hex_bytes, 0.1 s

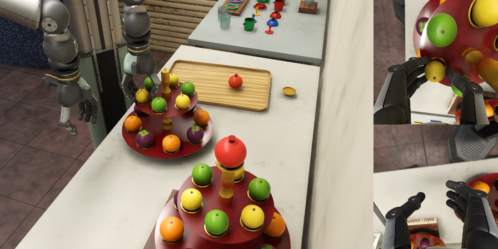R -298 600 744, 0 100 1, 37 -1 93, 44, tips 0 -31 145, 23 29 146, 0 30 146, -23 29 146. L -137 596 882, -1 100 0, 98 1 -21, 38, tips 0 27 145, 23 -23 146, 0 -29 147, -23 -23 146. Base. Camera 1585, 0 63 78, 100 0 0

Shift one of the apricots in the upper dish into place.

800800800800800800A6C8008008008008008008008008008008008007FC7FF7E6800800800D308007E67FF80081D80280081C7FF80081E802800800800
